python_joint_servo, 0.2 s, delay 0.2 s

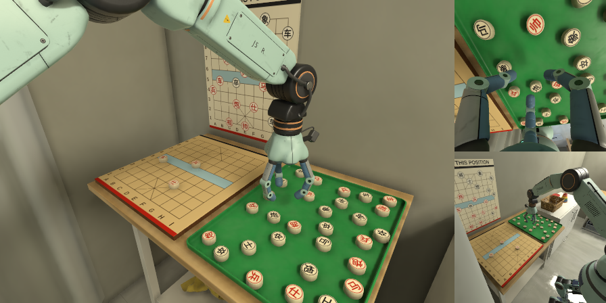R joints 23 41 73 6 56 118, 536 -238 64, 0 1 -100, -81 -59 -1, 53, tips 0 -34 146, 30 17 147, -30 18 147. Torso joints 189. Base. Camera 36 -404 413, 76 49 -43, 52 -85 -4
arm.servo_j([0.407, 0.720, 1.282, 0.097, 0.972, 2.056])
arm.gripper.move(0.053)
arm.move_thumb(0.000, -0.034, 0.146)
arm.move_index(0.030, 0.017, 0.147)
arm.move_middle(-0.030, 0.018, 0.147)
torso.move(0.189)
base.move(0.000, 0.000, 0.000)

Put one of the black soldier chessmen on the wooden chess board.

arm.servo_j([0.544, 0.806, 1.158, 0.115, 1.023, 1.999])
arm.move_middle(-0.029, 0.018, 0.147)
